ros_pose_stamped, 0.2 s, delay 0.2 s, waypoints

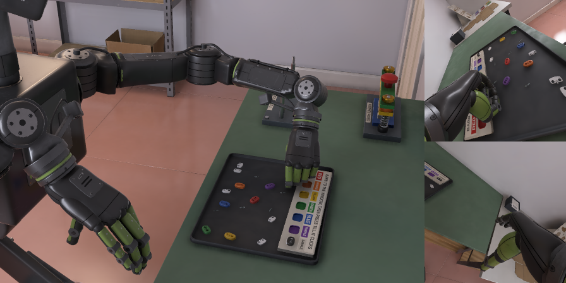R 384 -273 211, 0 0 -100, 100 0 0, 96, tips 15 -12 123, 21 106 124, 4 106 125, -13 107 122, -28 104 102. L 549 263 1, -7 -4 -100, -17 98 -2, 0, tips 18 -39 107, 20 -52 108, 7 -45 64, -10 -43 56, -22 -42 51. Base. Camera 745 -843 789, -28 81 -52, 94 33 0
right_pose: {position: {x: 0.3840, y: -0.2735, z: 0.2112}, orientation: {x: 0.707, y: 0.708, z: 0.000, w: 0.002}}
right_gripper: {position: 0.0960}
right_thumb: {thumb_x: 0.0149, thumb_y: -0.0120, thumb_z: 0.1231}
right_index: {index_x: 0.0211, index_y: 0.1056, index_z: 0.1242}
right_middle: {middle_x: 0.0040, middle_y: 0.1063, middle_z: 0.1253}
right_ring: {ring_x: -0.0125, ring_y: 0.1067, ring_z: 0.1216}
right_little: {little_x: -0.0281, little_y: 0.1044, little_z: 0.1022}
left_pose: {position: {x: 0.5487, y: 0.2634, z: 0.0007}, orientation: {x: 0.086, y: -0.996, z: 0.015, w: 0.037}}
left_gripper: {position: 0.0000}
left_thumb: {thumb_x: 0.0179, thumb_y: -0.0391, thumb_z: 0.1072}
left_index: {index_x: 0.0195, index_y: -0.0520, index_z: 0.1077}
left_middle: {middle_x: 0.0068, middle_y: -0.0450, middle_z: 0.0635}
left_ring: {ring_x: -0.0102, ring_y: -0.0428, ring_z: 0.0561}
left_little: {little_x: -0.0219, little_y: -0.0419, little_z: 0.0515}
base: {forward: 0.0000, left: 0.0000, turn_left: 0.000}

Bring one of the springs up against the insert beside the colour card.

right_pose: {position: {x: 0.3840, y: -0.2734, z: 0.2112}, orientation: {x: 0.707, y: 0.707, z: -0.001, w: 0.001}}
left_pose: {position: {x: 0.5414, y: 0.2625, z: 0.0006}, orientation: {x: 0.086, y: -0.995, z: 0.015, w: 0.038}}
left_thumb: {thumb_x: 0.0184, thumb_y: -0.0446, thumb_z: 0.1039}
left_index: {index_x: 0.0198, index_y: -0.0473, index_z: 0.1052}
left_middle: {middle_x: 0.0068, middle_y: -0.0446, middle_z: 0.0634}
left_ring: {ring_x: -0.0104, ring_y: -0.0427, ring_z: 0.0565}
left_little: {little_x: -0.0215, little_y: -0.0419, little_z: 0.0516}
base: {forward: -0.0003, left: -0.0004, turn_left: 0.000}
